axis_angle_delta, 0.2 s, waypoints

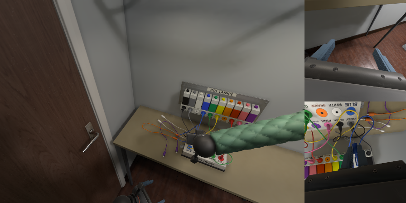R 614 -202 1037, 71 -8 -70, 12 99 0, 13. L 417 -6 813, 48 -72 -50, -83 -56 0, 100. Base. Camera 143 2 1673, 76 3 -65, 4 -100 0

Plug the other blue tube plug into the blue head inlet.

right position: -2.0 0.9 -2.1; rotation: -0.02 -0.73 0.68 13.2; gripper: 0.0
left position: 0.0 0.0 0.0
base: 0.0 0.0 0.0
